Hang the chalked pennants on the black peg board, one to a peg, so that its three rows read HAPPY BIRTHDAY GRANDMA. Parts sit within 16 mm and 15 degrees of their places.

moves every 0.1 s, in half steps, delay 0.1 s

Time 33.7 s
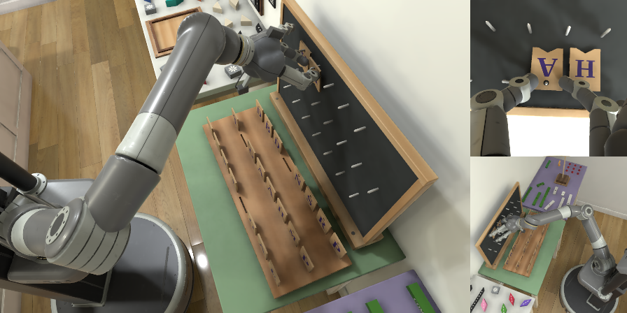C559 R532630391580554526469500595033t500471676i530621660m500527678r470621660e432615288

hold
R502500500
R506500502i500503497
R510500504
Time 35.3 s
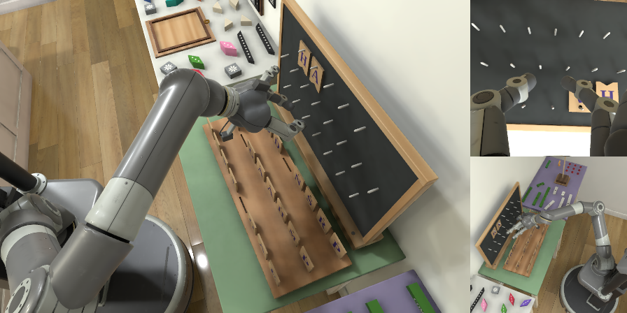C559 R522645360575561526467500594038t500469676i530623659m500530678r470624657e420622259

R496550402498500510500e464536436
R494550404496500510500e462536442
R494550404496500508500e460536444
R494550404498498508500e458536448
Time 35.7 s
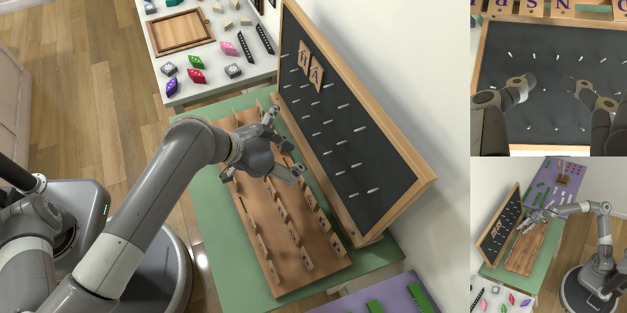C559 R521656339571566525467500594038t500469676i530623659m500530678r470624657e412631245

R496550404498498510500e458536452
R496552404496500510500e460536458
R496550404496500508500e460534462
R494550404498500508500e458534464
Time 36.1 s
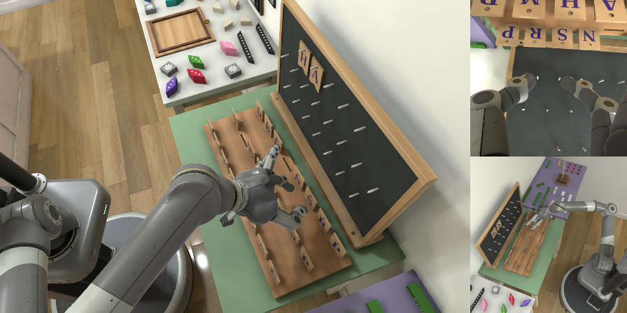C559 R520667317567570524465500594038t500469676i530623659m500530678r470624657e402639235

R494550404498500508500e458530468
R496552406496500508500e462530472
R498554422496498508500e472532478
R500556442
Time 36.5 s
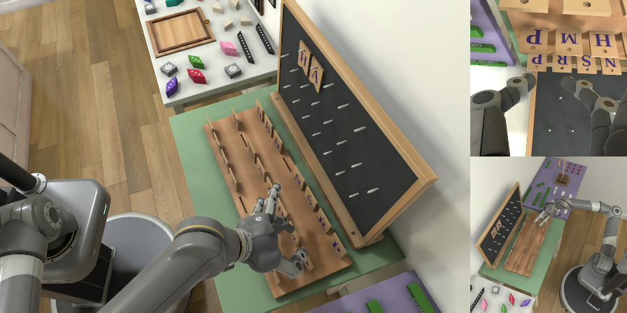C559 R519678299563574524465500594038t500469676i530623659m500530678r470624657e395645229

R504550470
R504540490500502502500
R504522502
hold
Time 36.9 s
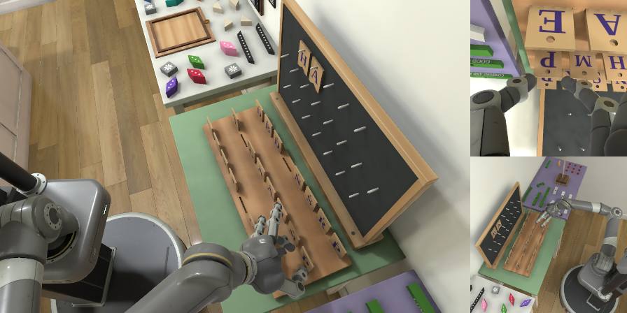C559 R520688293561575524465499593038t500469676i530623659m500530678r470624657e393651227

hold
hold
R506510504
R512522506
